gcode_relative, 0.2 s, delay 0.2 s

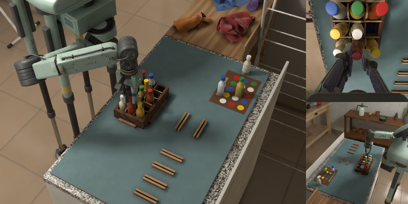R 497 -95 134, 0 0 -100, 97 25 0, 18. Base. Camera 1284 -794 1273, -46 48 -74, 73 69 0

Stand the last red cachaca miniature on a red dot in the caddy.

G91 G1 X0.2 Y-0.1 Z-2.1 A0.0 B0.0 C0.0 S0.0
